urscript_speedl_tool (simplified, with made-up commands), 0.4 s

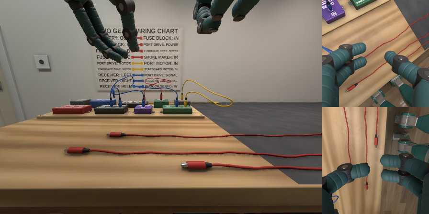R 67 -64 138, 0 100 1, 8 1 -100, 13, tips 0 -16 129, 12 14 131, -12 15 131. L -71 -67 229, 47 82 33, 78 -21 -59, 26, tips 0 22 146, 12 -21 147, -12 -20 146. Base. Head 0 13. Camera 125, 0 22 98, 100 0 0

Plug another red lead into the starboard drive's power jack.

right: speedl(in_tool([0.000, 0.000, 0.000, 0.00, 0.00, 0.00]), a=5)
right: rq_move(228)
right: set_thumb([0.000, 0.000, 0.000])
right: set_index([0.000, 0.000, 0.000])
right: set_middle([0.000, 0.000, 0.000])
left: speedl(in_tool([0.000, 0.000, 0.000, 0.00, 0.00, 0.00]), a=5)
left: rq_move(203)
left: set_thumb([0.000, 0.000, 0.000])
left: set_index([0.000, 0.000, 0.000])
left: set_middle([0.000, 0.000, 0.000])
set_base([0.001, -0.069, 0.005])
set_head([0.00, 0.00])
